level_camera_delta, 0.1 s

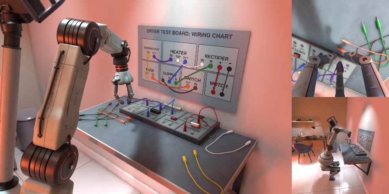R -91 396 961, 12 99 -11, -65 16 74, 25, tips 0 -19 147, 17 9 147, -22 10 148. Base. Camera 505, 0 36 93, 100 -1 0

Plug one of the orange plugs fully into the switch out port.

R476530488496492499496t500500500i500500500m506500498 B500500500
